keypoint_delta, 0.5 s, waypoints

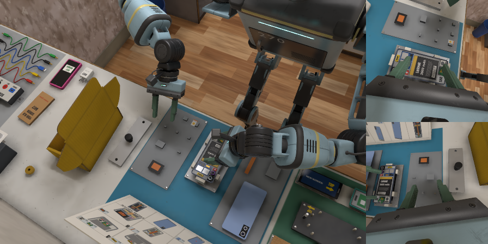R -158 875 517, -19 76 -62, -96 0 30, 50. L -2 914 409, -54 79 30, 47 0 88, 80. Base. Camera 1836, -10 87 49, 99 11 0

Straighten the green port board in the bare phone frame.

R500500500500500500500500500 L516497553444504440545514433 B500500500
